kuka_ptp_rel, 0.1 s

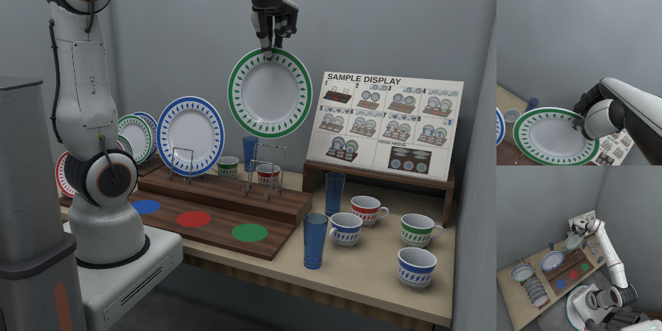R joints 23 -7 94 9 56 -46, 618 -138 1235, 22 0 -97, 97 0 22, 0, tips 21 58 176, 34 76 177, 9 78 176, -14 60 80, -31 60 72. Torso joints 454. Base. Camera -561 -622 1367, 85 40 -35, 43 -90 1

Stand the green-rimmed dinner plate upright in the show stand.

PTP_REL {A1 0.27, A2 -0.14, A3 0.16, A4 0.21, A5 0.10, A6 -0.38}
